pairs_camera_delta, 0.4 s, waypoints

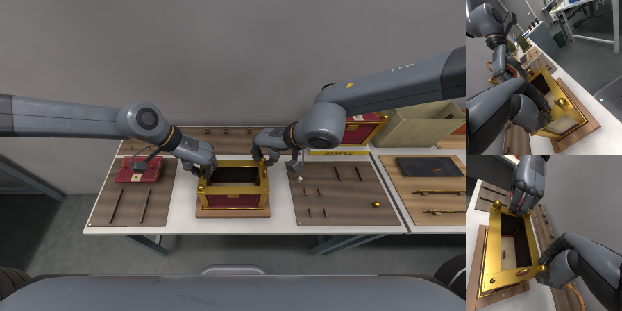R 91 12 572, 1 57 82, -76 -53 38, 15, tips 16 31 124, 25 63 125, 6 63 125, -13 40 67. L -88 52 547, 0 57 82, -100 0 0, 0, tips 17 -38 123, 24 -53 124, 6 -53 124, -14 -43 56. Base. Head 0 55. Camera 1405, 0 -57 -82

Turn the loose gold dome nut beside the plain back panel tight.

R: position x=+0 y=+2 z=+1 rotation rx=-0.5 ry=+3.0 rz=+4.4 grip=-15 thumb thumb_x=+1 thumb_y=+15 thumb_z=-5 index index_x=-1 index_y=-7 index_z=-3 middle middle_x=+0 middle_y=-5 middle_z=-3 ring ring_x=+0 ring_y=+0 ring_z=-3 | L: position x=-1 y=+2 z=+5 rotation rx=-0.2 ry=-0.3 rz=-0.1 thumb thumb_x=+8 thumb_y=-38 thumb_z=-21 index index_x=-2 index_y=+20 index_z=-10 middle middle_x=+0 middle_y=+19 middle_z=-10 ring ring_x=+0 ring_y=+0 ring_z=+0 | head pan=+0.1 tilt=+0.0
